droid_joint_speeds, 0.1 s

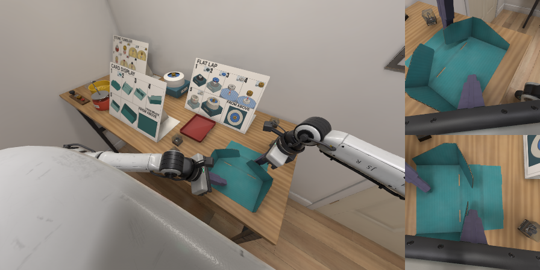R joints 75 24 -89 88 -100 68 -13, 494 -22 857, 7 27 -96, 97 -23 0, 0. L joints 15 50 -55 129 -148 52 12, 365 70 818, 39 -53 -75, -81 -59 0, 0. Torso joints 391. Base. Head 29 49. Camera 137 37 1357, 57 32 -75, 49 -87 0

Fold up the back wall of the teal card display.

[-0.12, -0.25, 0.13, -0.69, 0.08, -0.31, -0.51, 1.00, 0.00, -0.01, 0.00, 0.00, -0.01, 0.01, 0.00, 1.00, 0.000, 0.000, 0.000, 0.00, 0.00, 0.00]
